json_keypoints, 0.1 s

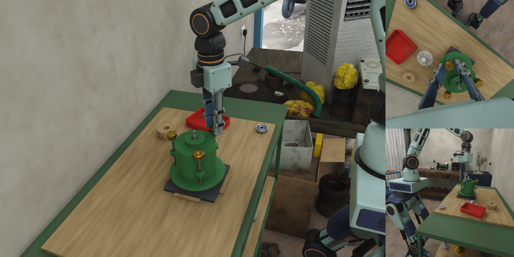R 464 34 174, -1 1 -100, -75 66 1, 33. Base. Camera 203 735 683, 35 -75 -57, -92 -37 -7
{"arm": {"points": [464.4, 33.0, 294.5, 483.6, 16.3, 174.2, 443.6, 51.5, 174.8]}, "base": [0.0, 0.0, 0.000]}

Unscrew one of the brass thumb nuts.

{"arm": {"points": [465.0, 32.4, 294.5, 478.9, 26.4, 174.3, 449.0, 39.5, 174.7]}, "base": [-0.1, 0.2, 0.000]}
